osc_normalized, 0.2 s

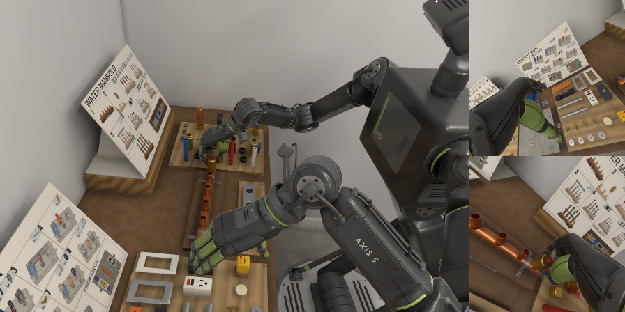R 531 -220 888, 1 -1 -100, 100 -8 1, 13, tips 11 28 125, 20 68 125, 6 45 70, -10 42 62, -22 41 56. L 519 299 1113, 0 0 -100, -100 0 0, 96, tips 15 12 123, 21 -106 124, 4 -106 125, -13 -107 122, -28 -104 102. Base. Camera 584 650 1635, -11 -76 -64, -99 8 8

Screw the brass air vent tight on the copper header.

[0.000, 0.000, 0.000, 0.000, 0.000, 0.000, 1.00, 0.009, 0.001, -0.003, -0.006, -0.002, 0.000, 0.000, 0.000, 0.000, 0.000, 0.000, 0.000, 0.000, 0.000, 0.000, 0.000, 0.000, 0.000, 0.000, 0.000, 0.000, -1.00, 0.000, 0.000, 0.000, 0.000, 0.000, 0.000, 0.000, 0.000, 0.000, 0.000, 0.000, 0.000, 0.000, 0.000, 0.000, 0.000, 0.000, 0.000]
